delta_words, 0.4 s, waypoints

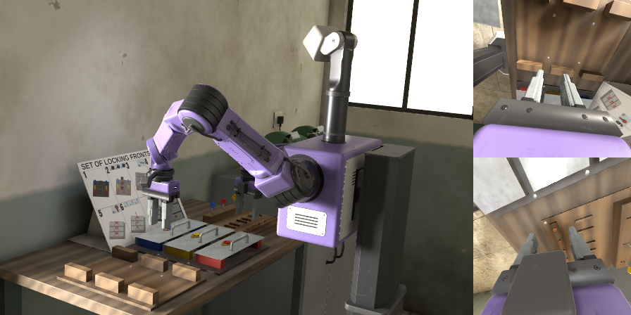R 73 592 2054, 0 100 -1, -75 0 66, 64. L -185 509 1627, 0 100 0, -85 0 52, 36. Base. Camera 667, 1 19 98, 100 -6 0

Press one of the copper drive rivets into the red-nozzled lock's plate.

R right 2 down 49 away 8 tipaway 1 ccw 11 L right 0 B500500500
